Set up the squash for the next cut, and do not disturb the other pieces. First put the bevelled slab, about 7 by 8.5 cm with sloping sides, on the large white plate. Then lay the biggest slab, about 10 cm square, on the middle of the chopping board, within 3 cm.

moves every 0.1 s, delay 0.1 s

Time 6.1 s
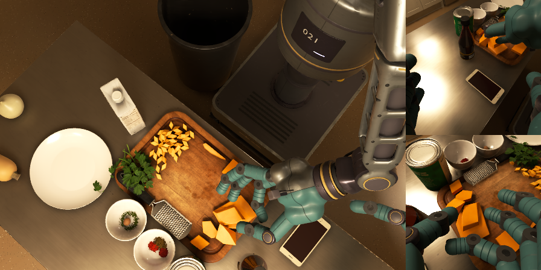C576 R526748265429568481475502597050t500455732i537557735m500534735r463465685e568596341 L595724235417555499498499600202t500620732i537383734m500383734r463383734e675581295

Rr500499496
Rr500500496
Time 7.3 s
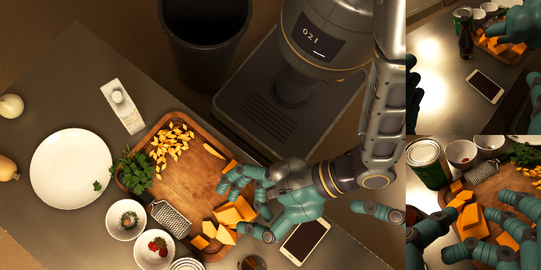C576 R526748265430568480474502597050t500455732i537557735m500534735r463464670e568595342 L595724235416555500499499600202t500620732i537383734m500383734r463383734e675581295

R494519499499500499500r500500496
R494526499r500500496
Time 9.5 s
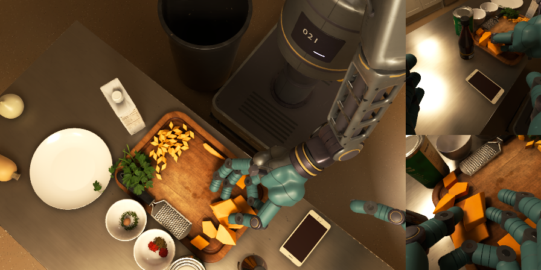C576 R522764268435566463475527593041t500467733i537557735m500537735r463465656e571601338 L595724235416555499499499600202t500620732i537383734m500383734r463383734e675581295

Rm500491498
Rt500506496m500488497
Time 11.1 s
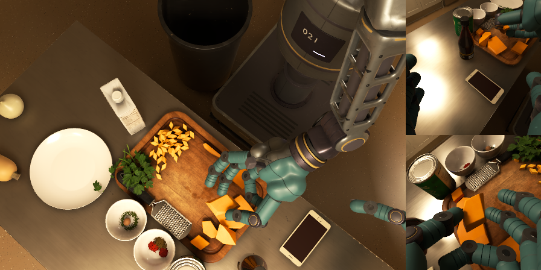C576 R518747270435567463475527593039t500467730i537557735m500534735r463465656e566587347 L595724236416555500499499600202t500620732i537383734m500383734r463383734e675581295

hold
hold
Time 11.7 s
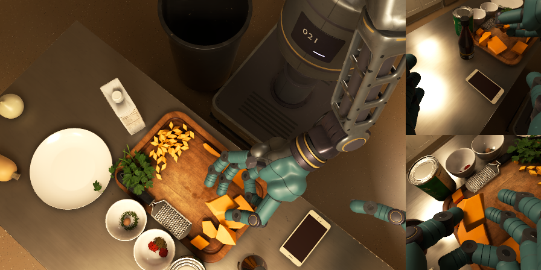C576 R518747270434566463475527593039t500467730i537557735m500534735r463465656e567587347 L595724235417555499499499600202t500620732i537383734m500383734r463383734e675581295

Rt500505503m500499499
Rt500506503m500498499
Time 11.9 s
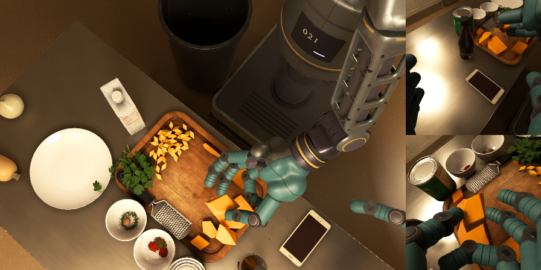C576 R518747270434566463475527593039t500467730i537557735m500534735r463465656e567587347 L595724235417555499499499600202t500620732i537383734m500383734r463383734e675581295

Rt500506503m500497498
Rt500507502m500493498
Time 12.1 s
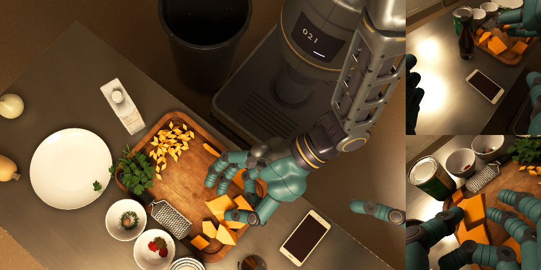C576 R518747270434566463475527593040t500469734i537557735m500537735r463465656e567587347 L595724235417555499499499600202t500620732i537383734m500383734r463383734e675581295

Rt500507499m500491497
Rt500506497m500489498
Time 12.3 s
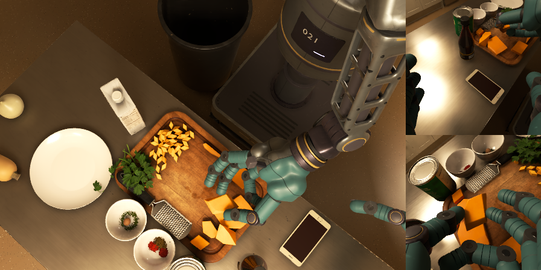C576 R518747270434566463475527593039t500469735i537557735m500537735r463465656e567587347 L595724235417555499499499600202t500620732i537383734m500383734r463383734e675581295

hold
hold
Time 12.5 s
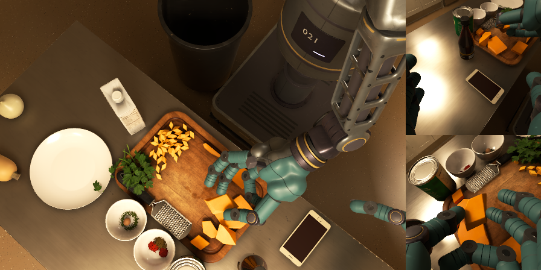C576 R518747270434566463475527593039t500469734i537557735m500536735r463465656e567587347 L595724235417555499499499600202t500620732i537383734m500383734r463383734e675581295

hold
hold
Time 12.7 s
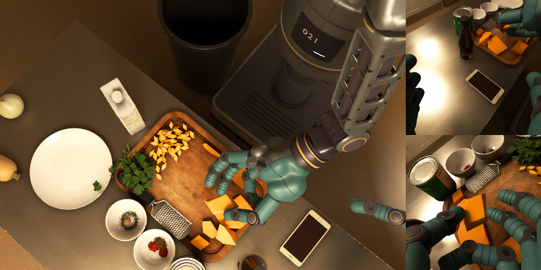C576 R518747270434566463475527593039t500469733i537557735m500536735r463465656e567587347 L595724235417555499499499600202t500620732i537383734m500383734r463383734e675581295

R491497503501501500500
R481496505
R466493508502502500500
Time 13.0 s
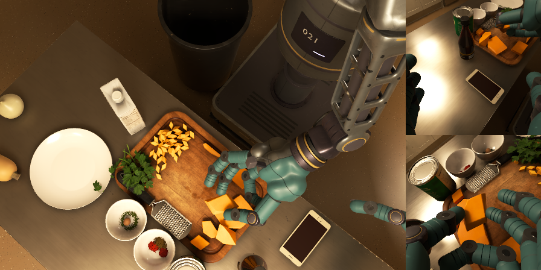C576 R516746270434566464475527593039t500469733i537557735m500536735r463465656e565587347 L595724235416555500499499600202t500620732i537383734m500383734r463383734e675581295

R455492512503503500500
R446491513504504500500e475496504
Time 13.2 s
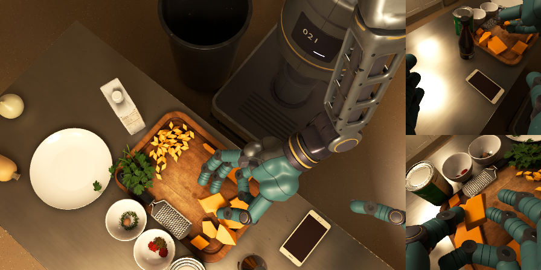C576 R512746271434566465476526594039t500469733i537557735m500536735r463465656e563586348 L595724235416555500499499600202t500620732i537383734m500383734r463383734e675581295

R442493514504504500500
R441492514504504501500
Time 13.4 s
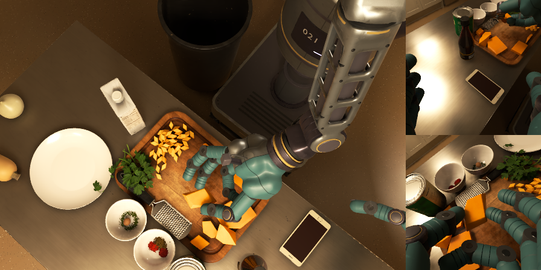C576 R498744274433567469479522595039t500469733i537557735m500536735r463465656e555585349 L595724236416555500499499600202t500620732i537383734m500383734r463383734e675581295

R441494516504504501500
R441495515504504501500
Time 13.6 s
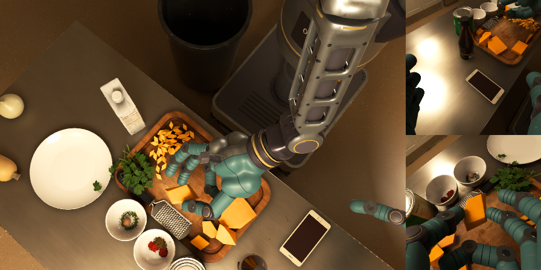C576 R486743277432568474482519596039t500469733i537557735m500536735r463465656e549584351 L595724235417555499499499600202t500620732i537383734m500383734r463383734e675581295

R441496514503504501500
R441497514504505501500
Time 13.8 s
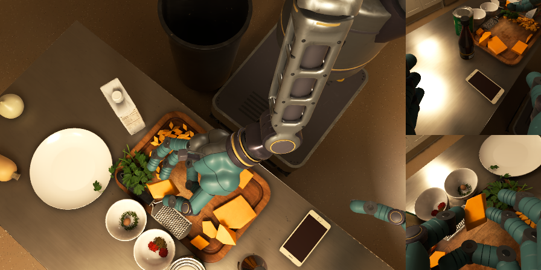C576 R478743279431568476484517597039t500469733i537557735m500536735r463465656e546584351 L595724235416555499499499600202t500620732i537383734m500383734r463383734e675581295

R441498515504505501500
R441498514503504501500
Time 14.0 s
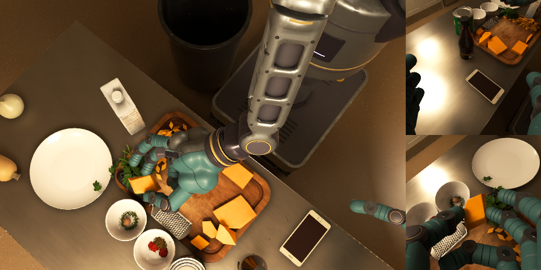C576 R466743282430569481487514598039t500469733i537557735m500536735r463465656e540585352 L595724235417555499498499600202t500620732i537383734m500383734r463383734e675581295

R440498515503503502500
R441498515503503501500e475513501
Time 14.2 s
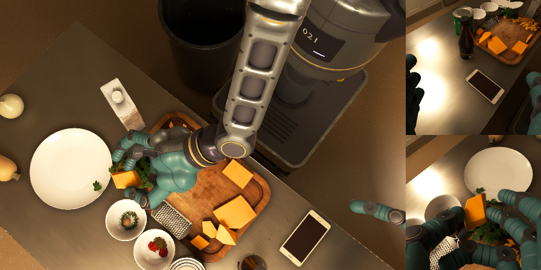C576 R451743285429569486490511599039t500469733i537557735m500536735r463465656e531588353 L595724235417555499498499600202t500620732i537383734m500383734r463383734e675581295

R442499515503503501500
R442502515502503501500
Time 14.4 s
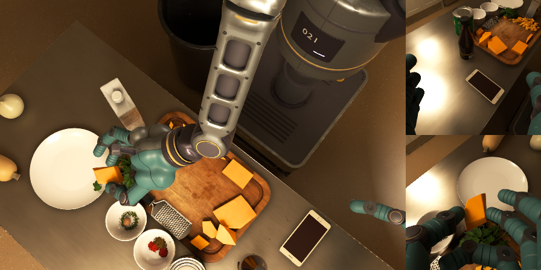C576 R439743288428569489493508599039t500469733i537557735m500536735r463465656e526590354 L595724235417555499498499600202t500620732i537383734m500383734r463383734e675581295

R443508514502503501500
R448521513502502501500
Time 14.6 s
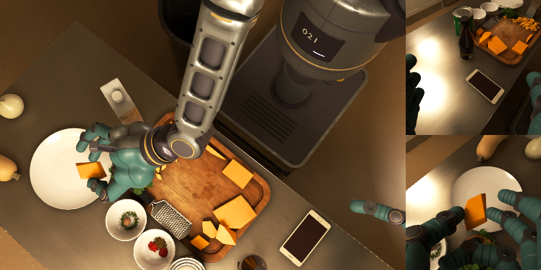C576 R430743290428569492494506600039t500469733i537557735m500536735r463465656e523592354 L595724235417555499498499600202t500620732i537383734m500383734r463383734e675581295

R456533511501501501500
R469542509
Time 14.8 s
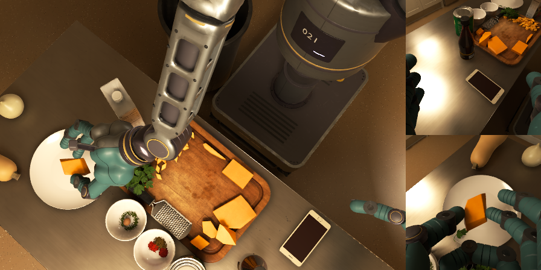C576 R419747293428569495497504600039t500469733i537557735m500536735r463465656e517597354 L595724236417555499498499600202t500620732i537383734m500383734r463383734e675581295

R479542506
R490534504
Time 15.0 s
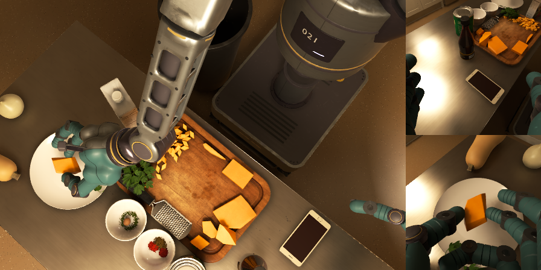C576 R410758295428569496498503600039t500469733i537557735m500536735r463465656e511608351 L595724235417555499498499600202t500620732i537383734m500383734r463383734e675581295

R496525503
R499515501e502519490
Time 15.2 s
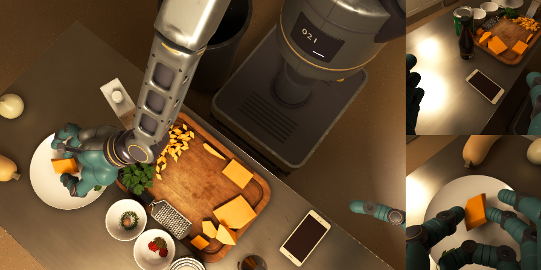C576 R408764296427569496497503600039t500469733i537557735m500536735r463465656e510613349 L595724235417555499498499600202t500620732i537383734m500383734r463383734e675581295

R500511502e502515492
R500505501e500510496
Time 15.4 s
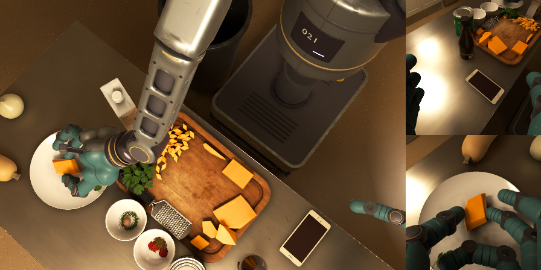C576 R408768296427568495497503600039t500469733i537557735m500536735r463465656e511615348 L595724235417555499498499600202t500620732i537383734m500383734r463383734e675581295

hold
hold
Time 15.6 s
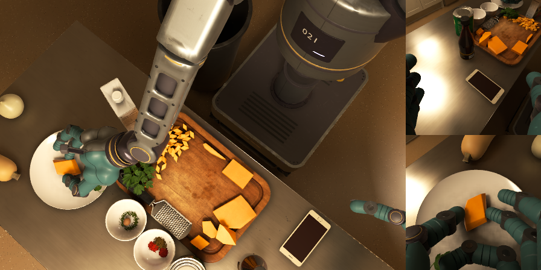C576 R408769296427568495497504600039t500469733i537557735m500536735r463465656e511616347 L595724235417555499498499600202t500620732i537383734m500383734r463383734e675581295

hold
hold
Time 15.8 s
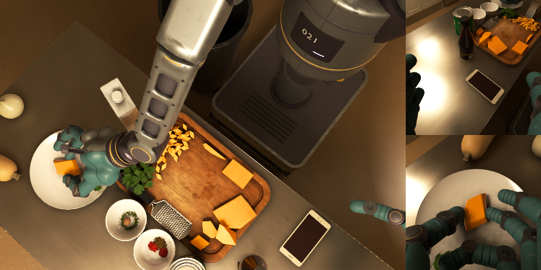C576 R408769296427568495497504600039t500469733i537557735m500536735r463465656e511616347 L595724235417555499499499600202t500620732i537383734m500383734r463383734e675581295

hold
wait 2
R501499501
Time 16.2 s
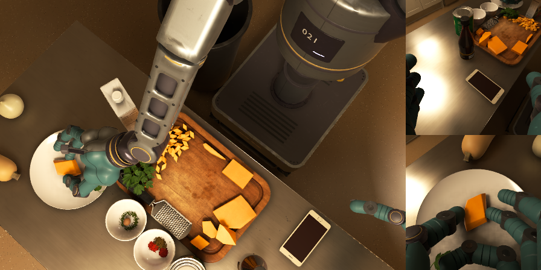C576 R408769296427568495497504600039t500469733i537557735m500536735r463465656e511616347 L595724235417555499499499600202t500620732i537383734m500383734r463383734e675581295

hold
hold
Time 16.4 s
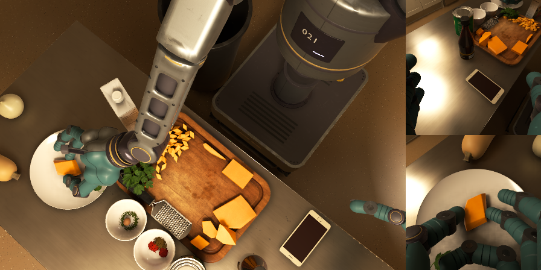C576 R408769295427568495497504600039t500469733i537557735m500536735r463465656e511616347 L595724235417555499499499600202t500620732i537383734m500383734r463383734e675581295

hold
Rt500489500i500511500m500508500
Rt500489499
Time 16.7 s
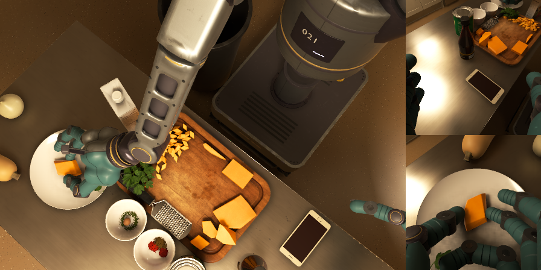C576 R408769295427568495497504600039t500469733i537558735m500536735r463465656e511616347 L595724235416555499499499600202t500620732i537383734m500383734r463383734e675581295

Ri500510500
R500498502t500489500m500508500
